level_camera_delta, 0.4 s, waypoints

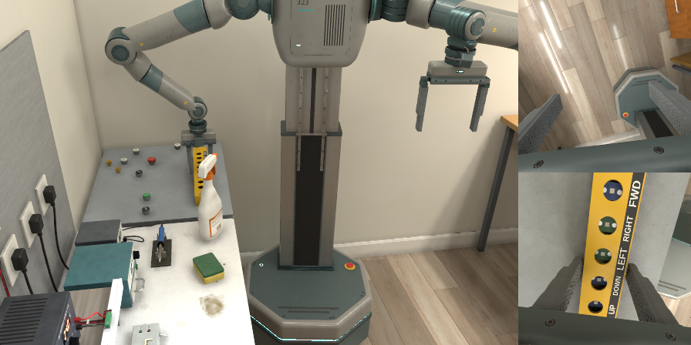R -237 909 1702, 0 100 0, 99 0 13, 65. L 478 505 1176, 0 100 0, -100 0 4, 128. Base. Camera 948, -1 48 88, 100 1 0

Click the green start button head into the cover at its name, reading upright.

R487459490500509500500 L500500500500500500500 B500500500
